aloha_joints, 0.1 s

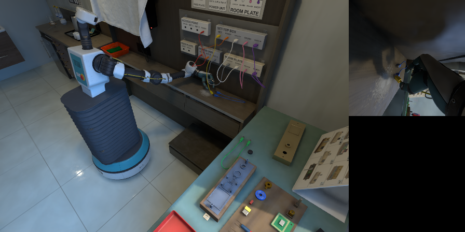R joints 61 20 30 -55 -66 25, 597 -610 791, -46 -67 -58, 77 -63 11, 19, tips 15 23 125, 15 71 126, 6 44 75, -10 40 66, -22 39 59. Torso joints 203. Base. Camera -471 -1239 1643, 52 51 -68, 65 -76 -7
[1.071, 0.354, 0.526, -0.963, -1.150, 0.443, 0.20, 0.015, 0.023, 0.125, 0.015, 0.071, 0.126, 0.006, 0.044, 0.075, -0.010, 0.040, 0.066, -0.022, 0.039, 0.059, 0.203, 0.000, 0.000, 0.000]

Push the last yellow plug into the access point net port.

[1.045, 0.369, 0.544, -0.950, -1.136, 0.455, 0.20, 0.015, 0.023, 0.125, 0.015, 0.071, 0.126, 0.006, 0.044, 0.075, -0.010, 0.040, 0.066, -0.022, 0.039, 0.059, 0.203, 0.000, 0.000, 0.000]
